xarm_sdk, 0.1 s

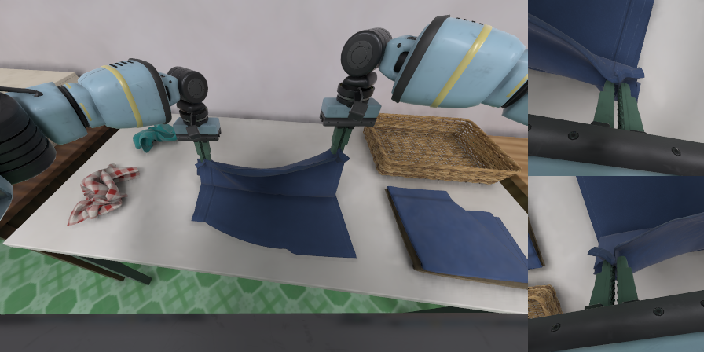R 555 -189 220, -14 -1 -99, 2 100 -1, 5. L 604 179 141, -13 1 -99, 1 100 1, 6. Base. Head 0 50. Camera 193 0 542, 64 0 -77, 0 -100 0
right.set_servo_cartesian([554.9, -189.3, 220.5, -179.4, -7.9, 178.6])
right.set_gripper_position(41)
left.set_servo_cartesian([603.9, 178.6, 140.5, 179.5, -7.5, 179.3])
left.set_gripper_position(50)
base.move(0.0, 0.0, 0.0)
head.move(-0.1, 50.0)

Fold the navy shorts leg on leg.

right.set_servo_cartesian([558.0, -190.3, 223.4, -179.4, -8.4, 178.6])
right.set_gripper_position(42)
left.set_servo_cartesian([605.0, 178.6, 143.5, 179.5, -8.0, 179.3])
left.set_gripper_position(46)
base.move(-0.3, 0.0, 0.0)
